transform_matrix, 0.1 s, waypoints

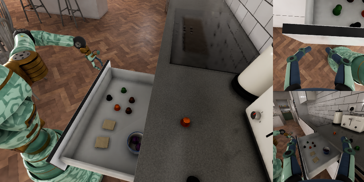R 295 -157 1162, 47 88 -7, 88 -47 -1, 83, tips 0 -50 96, 0 49 97. L 182 453 843, 54 -1 -84, -1 -100 0, 27, tips 0 19 96, 0 -19 96. Camera 530 -142 1376, -13 64 -75, 98 22 2
right matrix: 0.045 0.884 0.466 0.295 0.057 -0.468 0.882 -0.157 0.997 -0.013 -0.072 1.162; gripper: 0.083; thumb: 0.000 -0.050 0.096; index: 0.000 0.049 0.097
left matrix: 0.843 -0.010 0.538 0.182 -0.006 -1.000 -0.009 0.453 0.538 0.004 -0.843 0.843; gripper: 0.027; thumb: 0.000 0.019 0.096; index: 0.000 -0.019 0.096

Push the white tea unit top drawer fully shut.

right matrix: 0.043 0.883 0.466 0.294 0.057 -0.468 0.882 -0.157 0.997 -0.012 -0.071 1.162
left matrix: 0.849 0.000 0.528 0.184 0.003 -1.000 -0.003 0.453 0.528 0.004 -0.849 0.829
